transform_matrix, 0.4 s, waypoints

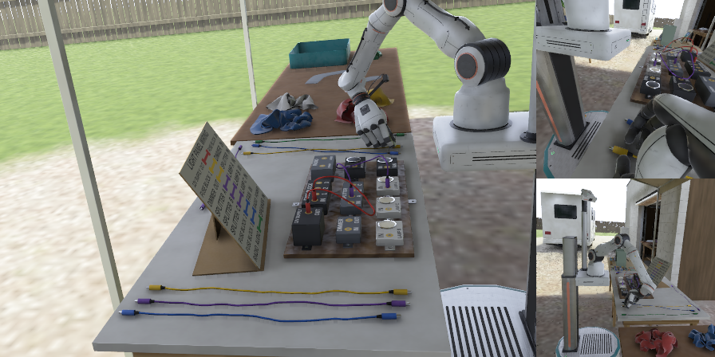R 304 -321 10, -50 1 -87, 1 100 0, 11, tips 24 44 154, 25 90 157, 9 62 105, -14 57 94, -30 55 85. Base. Camera 318 1668 687, 21 -91 -36, -98 -18 -11
matrix: -0.867 0.011 -0.499 0.304 0.010 1.000 0.005 -0.321 0.499 0.000 -0.867 0.010; gripper: 0.011; thumb: 0.024 0.044 0.154; index: 0.025 0.090 0.157; middle: 0.009 0.062 0.105; ring: -0.014 0.057 0.094; little: -0.030 0.055 0.085
base: 0.000 0.000 0.000

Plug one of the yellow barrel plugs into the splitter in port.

matrix: -0.869 0.012 -0.494 0.301 0.011 1.000 0.005 -0.318 0.494 -0.001 -0.869 -0.003; thumb: 0.024 0.043 0.154; middle: 0.009 0.061 0.105
